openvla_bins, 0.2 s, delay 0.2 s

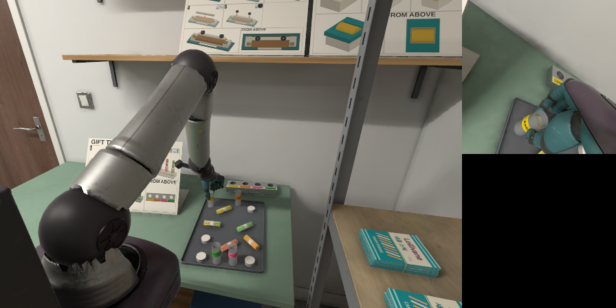R -86 171 982, -1 92 40, 32 -38 87, 11, tips 15 30 125, 15 67 125, 7 44 67, -10 41 60, -21 40 54. Base. Camera 612, 1 -92 -40

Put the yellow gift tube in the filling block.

138 105 133 131 125 139 0 128 128 128 128 128 128 128 128 128 128 128 128 128 128 128 128 128 128
